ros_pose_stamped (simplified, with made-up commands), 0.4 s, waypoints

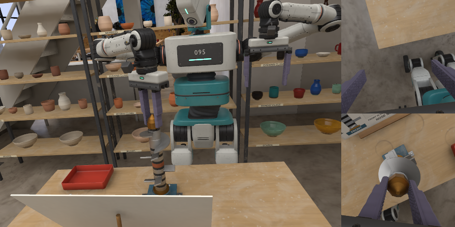R 534 -151 303, 0 0 -100, -52 -85 0, 39. L 300 250 358, 0 0 -100, 0 -100 0, 128. Base. Camera 1204 22 587, -92 -16 -35, -14 99 -8
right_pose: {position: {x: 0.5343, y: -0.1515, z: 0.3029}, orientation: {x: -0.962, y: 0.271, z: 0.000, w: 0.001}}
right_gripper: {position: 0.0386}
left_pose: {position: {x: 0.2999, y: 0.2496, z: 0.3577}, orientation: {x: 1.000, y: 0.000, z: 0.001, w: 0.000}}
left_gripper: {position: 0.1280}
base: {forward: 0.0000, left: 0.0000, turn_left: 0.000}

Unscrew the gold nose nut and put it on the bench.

right_pose: {position: {x: 0.5344, y: -0.1512, z: 0.3040}, orientation: {x: -0.998, y: -0.059, z: 0.001, w: 0.001}}
right_gripper: {position: 0.0296}
left_pose: {position: {x: 0.3001, y: 0.2494, z: 0.3579}, orientation: {x: 1.000, y: 0.000, z: 0.001, w: 0.000}}
base: {forward: -0.0002, left: 0.0000, turn_left: 0.000}
